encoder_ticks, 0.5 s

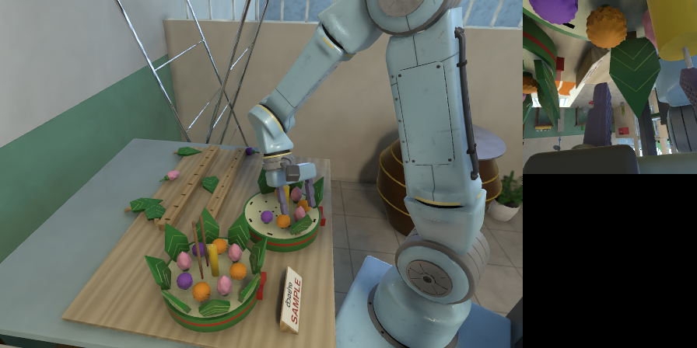R joints 10 17 4 127 -7 75 -7, 352 12 124, -41 27 -87, -49 -87 -4, 58. Torso joints 441. Base. Camera 121 448 547, 47 -68 -56, -82 -57 1
2157,2237,2093,3498,1966,2898,1971,58,441,0,0,2048

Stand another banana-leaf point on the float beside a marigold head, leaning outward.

2079,2036,2115,3599,1829,2772,2121,58,441,0,0,2048
